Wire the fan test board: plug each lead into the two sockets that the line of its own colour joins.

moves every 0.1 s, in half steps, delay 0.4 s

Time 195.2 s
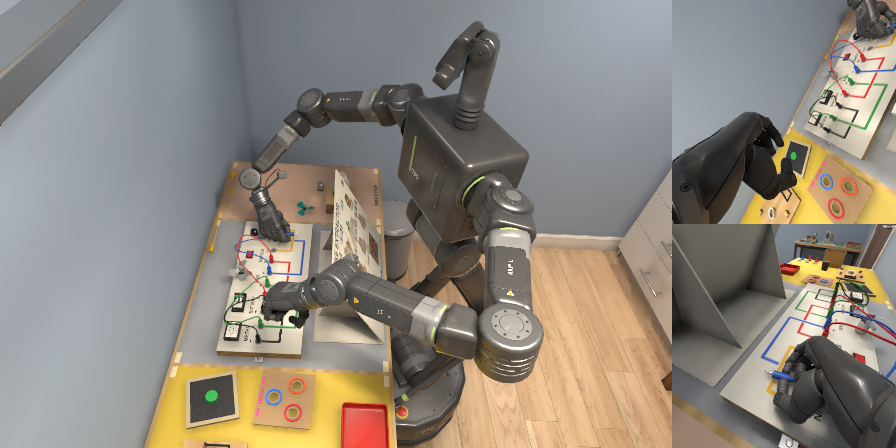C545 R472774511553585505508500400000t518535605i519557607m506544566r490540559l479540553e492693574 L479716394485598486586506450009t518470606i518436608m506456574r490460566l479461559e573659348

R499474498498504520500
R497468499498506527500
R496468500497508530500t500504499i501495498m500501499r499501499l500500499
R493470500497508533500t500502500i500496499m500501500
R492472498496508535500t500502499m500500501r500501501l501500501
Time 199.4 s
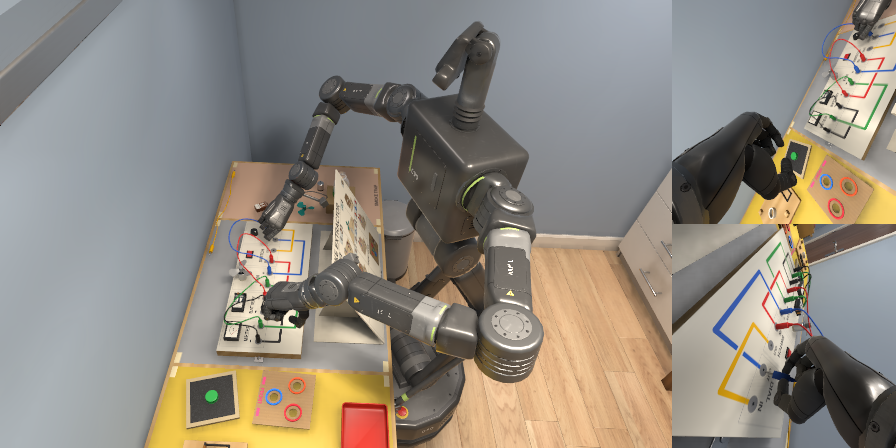C545 R455767508446584506480494402001t517535606i519557608m506545562r490543556l478542551e509692594 L479716395485598486586506450009t518470606i518436608m506456574r490460566l479461559e573659348

Rt501507497i501492496
Rt501508497i502491496
R503504501
hold
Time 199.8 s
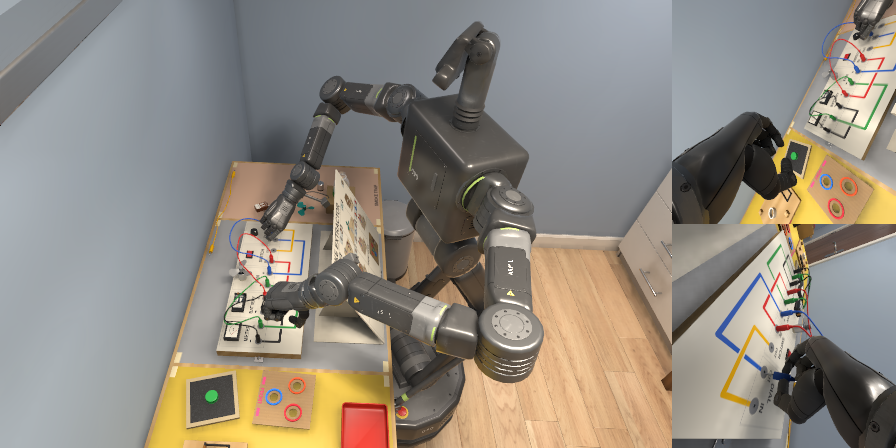C545 R456767507445584506480494402002t517535605i518557608m506545562r490543556l478542551e509692594 L479716395485598486586506450009t518470606i518436608m506456574r490460566l479461559e573659348

Ri501491495
Rt501507497i500492496
Rt501504498i500495497
Rt501503499i501496498m500500501l501500501
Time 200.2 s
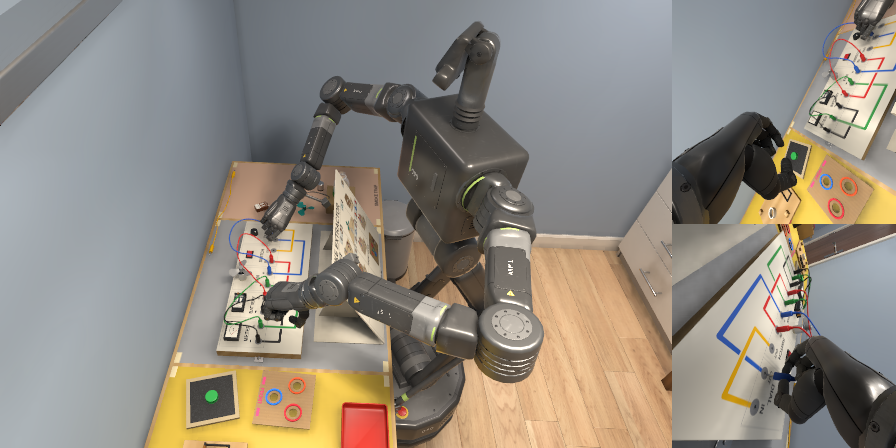C545 R457768507446584506480494402001t517535606i519557608m506545562r490543556l478542551e509692594 L479716394485598486586506450009t518470606i518436608m506456574r490460566l479461559e573659348

hold
Rr500499501l501499501
R501500502m500500501
R504502502
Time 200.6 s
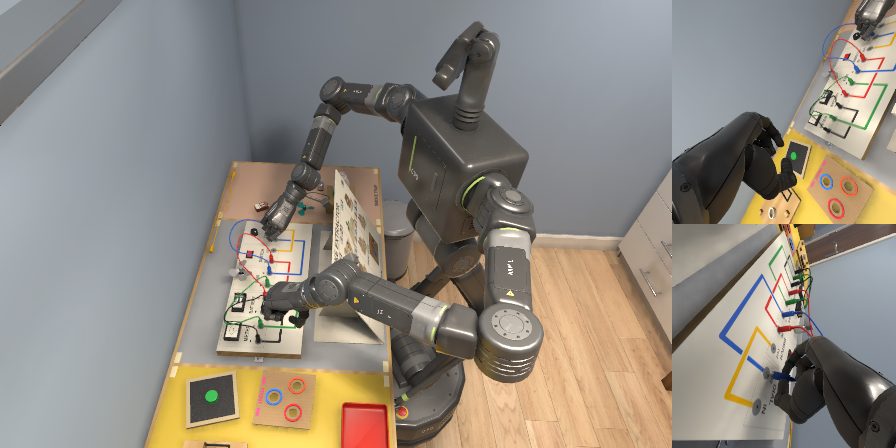C545 R456768507446584506480494402002t517535606i518557608m506545562r490543556l478542551e509692594 L479716395485598486586506450009t518470606i518436608m506456574r490460566l479461559e573659348

R510500501500500504500
R513498499502500508500t501504498i501495497
R515500498502500511500t501505498i501494497
R514500496501500509500t501506497i501493496m500500499r500501499l500501500
